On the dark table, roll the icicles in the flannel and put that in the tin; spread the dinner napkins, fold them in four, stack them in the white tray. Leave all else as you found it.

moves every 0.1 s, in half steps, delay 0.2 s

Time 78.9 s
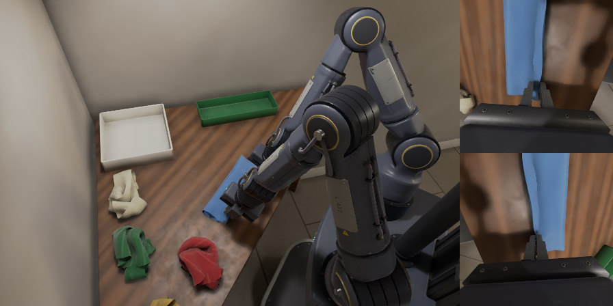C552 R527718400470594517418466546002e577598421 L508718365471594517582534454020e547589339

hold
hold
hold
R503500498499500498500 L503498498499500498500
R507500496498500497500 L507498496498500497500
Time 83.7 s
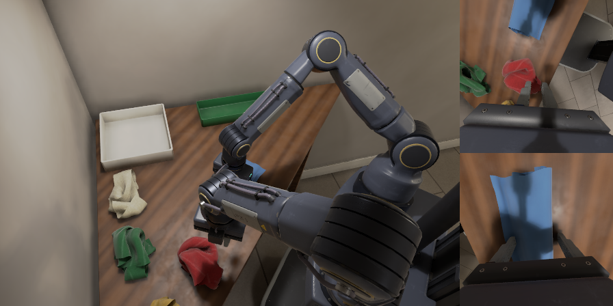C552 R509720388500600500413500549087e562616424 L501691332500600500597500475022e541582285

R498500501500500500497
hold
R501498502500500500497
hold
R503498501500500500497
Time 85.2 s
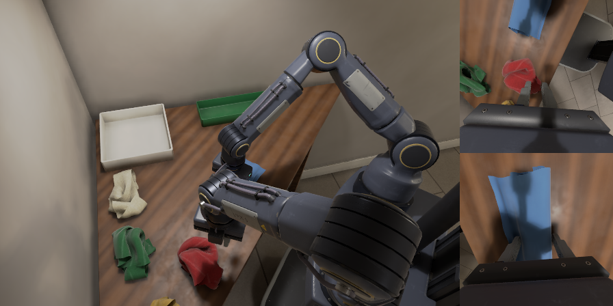C552 R508720388500600500413500549066e562616424 L501691332500600500597500475022e541582286

hold
R503498501500500500497
hold
R502498499498500501497
hold
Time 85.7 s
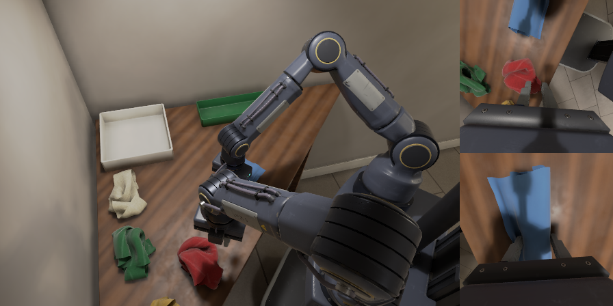C552 R508720388500600500413500549057e562616424 L501691332500600500597500475022e541582285

R503498501500500500497
hold
R500498500501500502497
hold
R502498499500500500497
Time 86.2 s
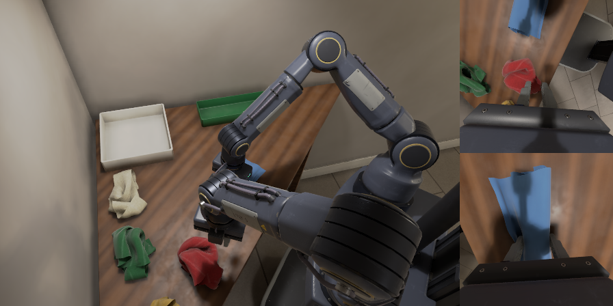C552 R508720388500600500413500549051e562616424 L501691332500600500597500475022e541582285

hold
R503500501
R503500501500500500497
hold
R502500499500500500497
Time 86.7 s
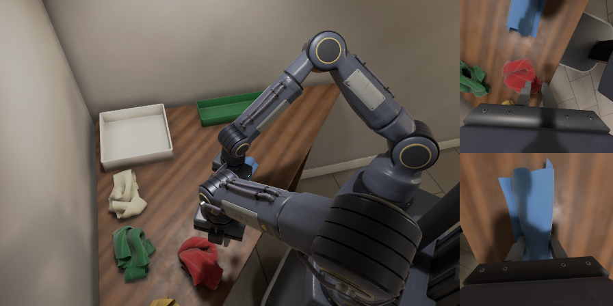C552 R508720388500600500413500549048e562616424 L501691332500600500597500475022e541582286

hold
R501498502500500500497
hold
R503498501500500500497
hold
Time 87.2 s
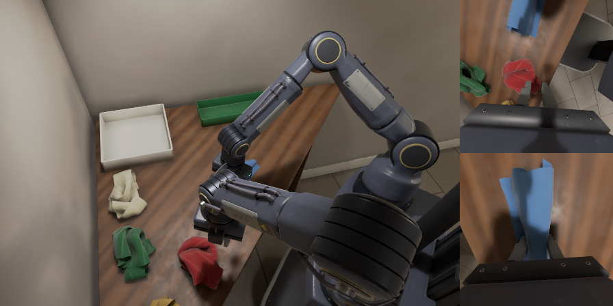C552 R508720388500600500413500549039e562616424 L501691332500600500597500475022e541582286

R502500499500500500497
hold
R502498499501500502497
hold
R503500501500500500497
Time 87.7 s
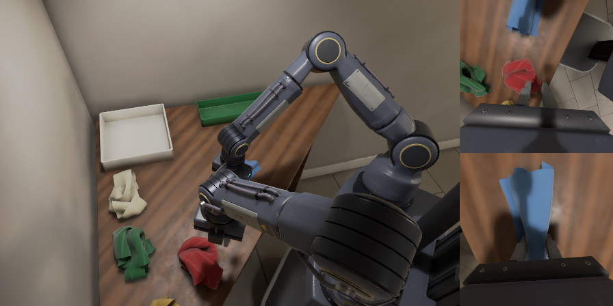C552 R508720388500600500413500549035e562616424 L501691332500600500597500475022e541582285

hold
R501500502500500500497
hold
hold
hold
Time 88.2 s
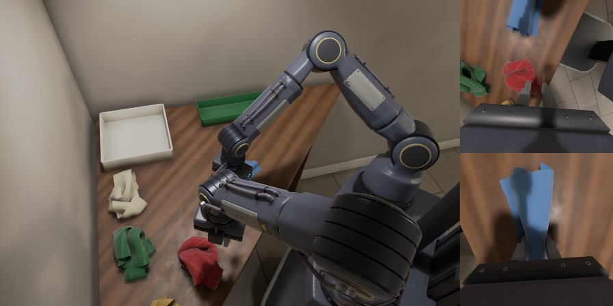C552 R508719388500600500413500549033e562616424 L501691332500600500597500475022e541582286

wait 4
R502492499
R502482499
R502476499
R503474501
R501474502
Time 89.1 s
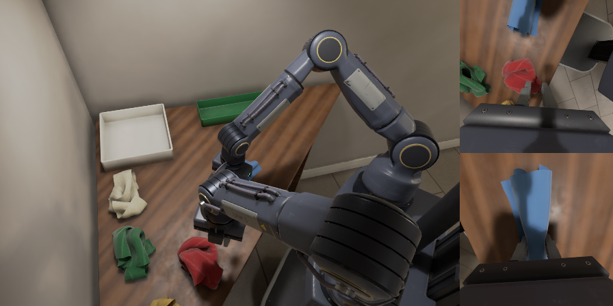C552 R508717388500600500413500549033e563615424 L501691332500600500597500475022e541582285

R502472503
R503470510500504500500
R502468512500506500500
R502466515500506500500
R502466515500506500500
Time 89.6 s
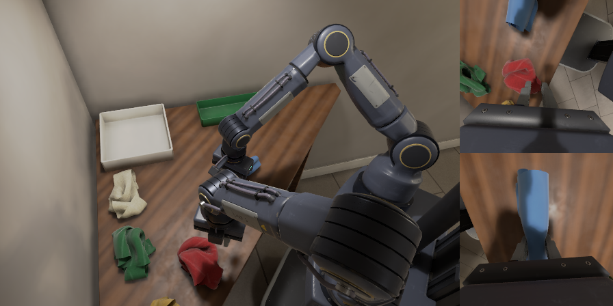C552 R509710390500600500414500551033e566611425 L501691332500600500597500475022e541582285

R502468512500506500500
R503472510500504500500
R501484506
R502494503
R503498501
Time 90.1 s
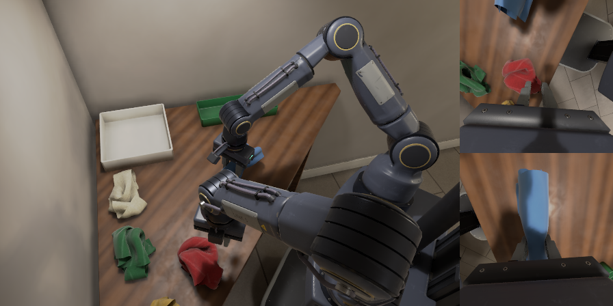C552 R509702393500600500416500555033e570607426 L501691332500600500597500475022e541582285

hold
hold
hold
hold
hold
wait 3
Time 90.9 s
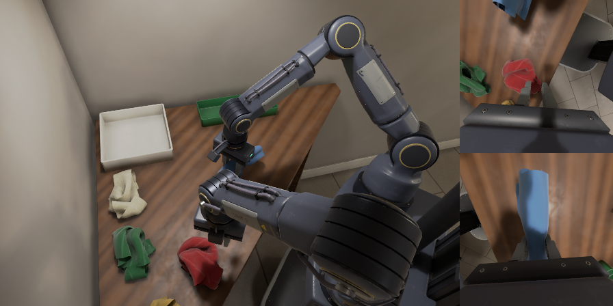C552 R509702393500600500416500555033e570607426 L501691332500600500597500475022e541582285

hold
hold
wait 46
R502496515500506500500
R504492532501510502500
R505490550503512501500
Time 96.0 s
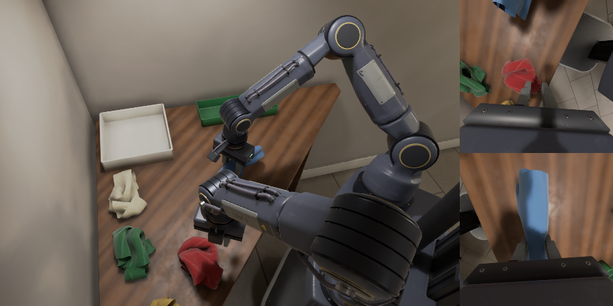C552 R509702394500600500416500555033e570607427 L501691332500600500597500475022e541582286

R506488559503514501500
R506488563504516503500
R507488565504518503500e523498524
R506488563504518503500
R506488563504516503500
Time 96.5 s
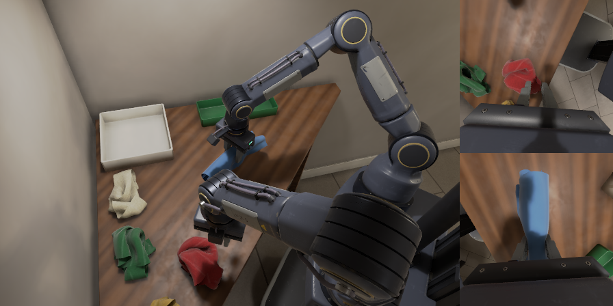C552 R510699408499600503425497566033e577605432 L501691332500600500597500475022e541582285

R506490563503516501500
R505490562503516501500
R504494564505516502500
R506494563505516502500
R504496564504516503500
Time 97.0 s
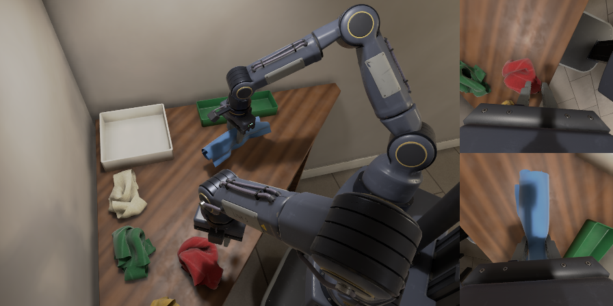C552 R511697424498600505435495576033e581604435 L501691332500600500597500475022e541582286

R503496563503514505500
R504498564505514504500
R503500563504516503500
R503502563504516503500
R504502564504514503500
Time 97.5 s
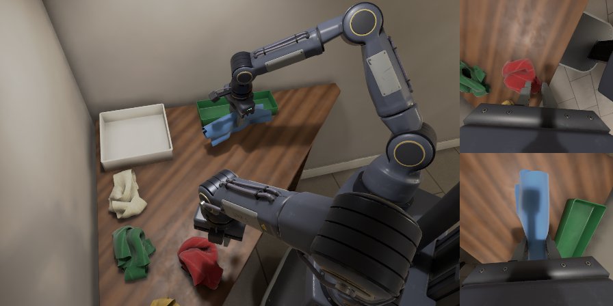C552 R511697442496599510447490584033e584605439 L501691332500600500597500475022e541582286

R506500563504514503500
R505500562504514503500
R503500563505516504500
R503500563505516504500
R503500563504514503500
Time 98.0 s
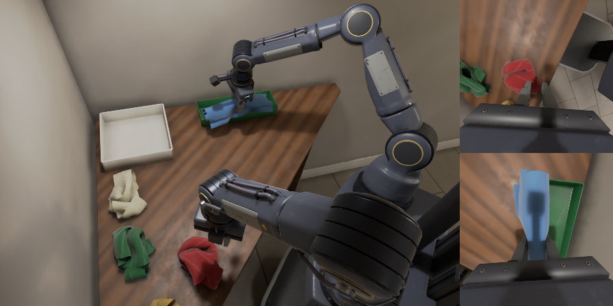C552 R512697460496599513460486590033e585607442 L501691332500600500597500475022e541582285

R503504558502514503500e499524519
R502512545502510503500
R503520526503506501500
R501524511
R500522504
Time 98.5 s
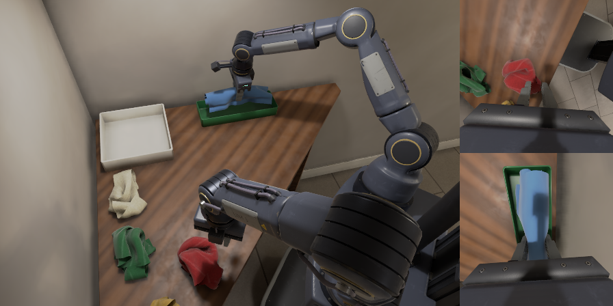C552 R512699476495599516472483595033e585612446 L501691332500600500597500475022e541582285

R502514499
R502502499
hold
hold
hold
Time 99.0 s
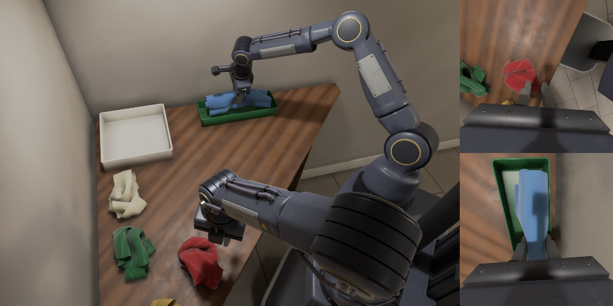C552 R512704478496598517473482595033e584615447 L501691332500600500597500475022e541582285

hold
hold
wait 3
R497506499
R495516498
R493522499
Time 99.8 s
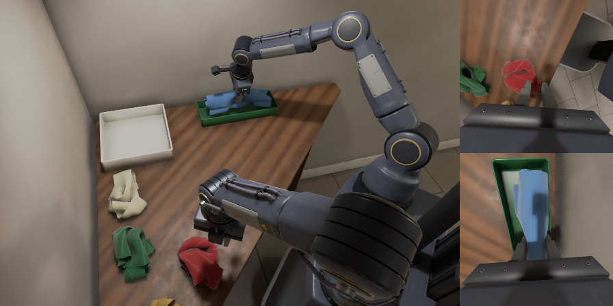C552 R512704478496598517473482595033e584615447 L501691332500600500597500475022e541582285

R494522501
R497522499
R499522498
R502522499
R502520499
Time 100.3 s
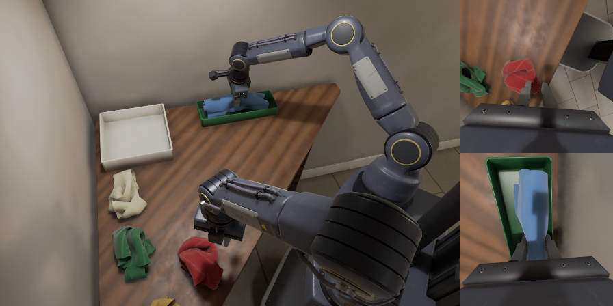C552 R510710478496598517473482595033e581619448 L501691332500600500597500475022e541582285

R503516494498500501500
R504512491
R505508488497500499500
R505508488496500497500
R505506488496500500500
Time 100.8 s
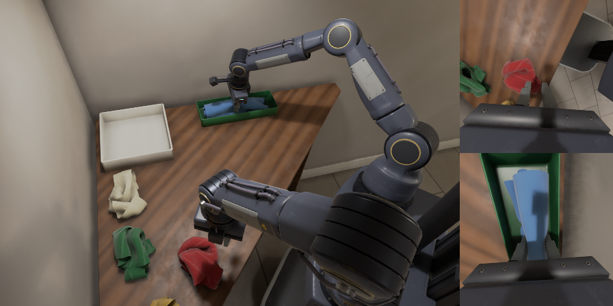C552 R511716477495599516474483595033e580621448 L501691332500600500597500475022e541582285

R505504488
hold
R501498497499500498500
hold
hold
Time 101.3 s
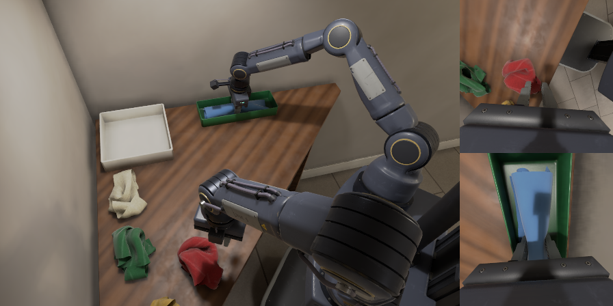C552 R511718474496599514473486595033e580621448 L501691332500600500597500475022e541582285

R502498499
hold
R502500499495500498500
R502502499489500497500
R502504499487500498500
R501504497487500498500
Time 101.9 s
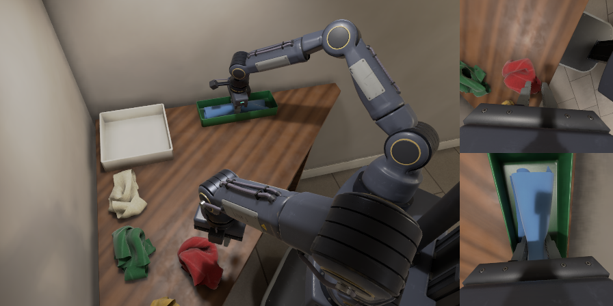C552 R511718474497599512473488596033e580622449 L501691332500600500597500475022e541582285

R503502498492500498500
hold
R502502499
hold
hold
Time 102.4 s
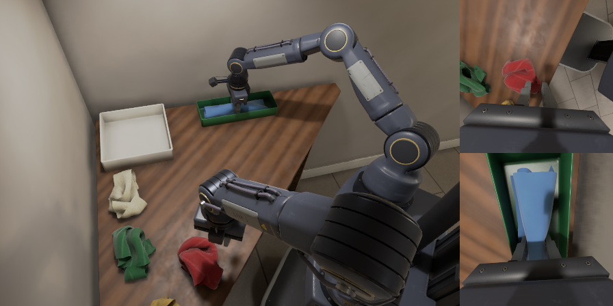C552 R511718474499600503473497596033e580626451 L501691332500600500597500475022e541582285

hold
hold
R501502497500500500521
hold
hold
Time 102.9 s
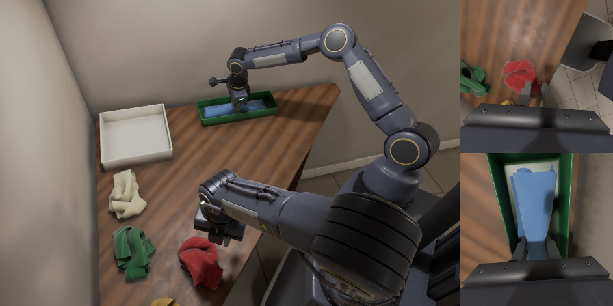C552 R511718474499600503473497596033e580626451 L501691332500600500597500475022e541582286

hold
hold
hold
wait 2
R502498499
hold
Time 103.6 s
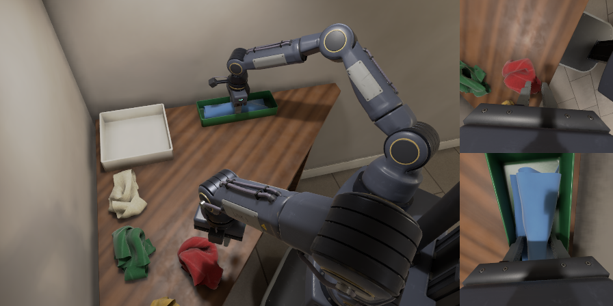C552 R511719474499600503473497596054e580626451 L501691332500600500597500475022e541582285

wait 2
R502486499
R502476499
R502470499
R502468499
R502468499
R502468499
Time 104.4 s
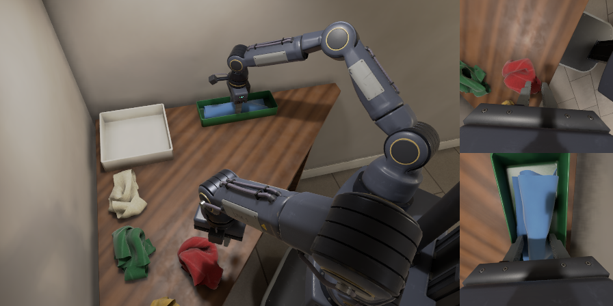C552 R511715474499600503473497596054e580624450 L501691332500600500597500475022e541582285

R502466499
R503464496503500501500
R504454491507500501500
R508446489508500502500
R509450488508500502500e520468491
